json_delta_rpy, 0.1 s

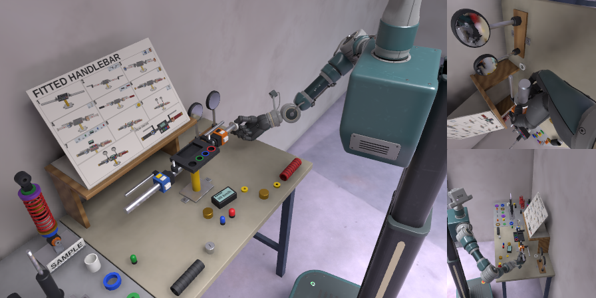R 528 -167 152, 61 74 28, 49 -8 -87, 19, tips 18 23 107, 17 69 108, 6 44 67, -10 41 60, -22 41 54. Base. Camera 14 817 924, 38 -68 -62, -88 -46 -3

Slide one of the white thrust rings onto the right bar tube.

{"arm": {"position": {"x": 2.2, "y": 15.1, "z": 0.4}, "grip": 0.16}}
